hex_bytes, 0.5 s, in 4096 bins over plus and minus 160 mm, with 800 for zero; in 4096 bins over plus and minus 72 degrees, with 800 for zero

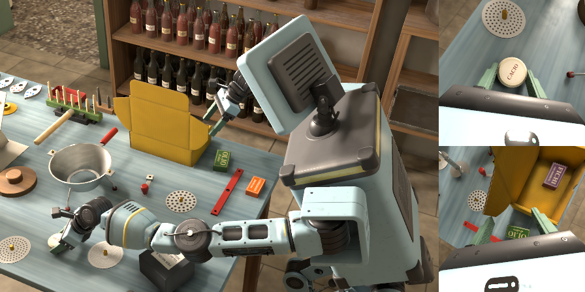R 20 1085 1430, -55 82 -14, -24 1 97, 79. L -423 1247 1035, -64 77 10, 13 -1 99, 57. Base. Camera 1265, 3 64 77, 100 -5 0

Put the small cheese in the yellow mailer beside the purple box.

8008008008008008004778AB7FE7047FA7FD80686F800800800
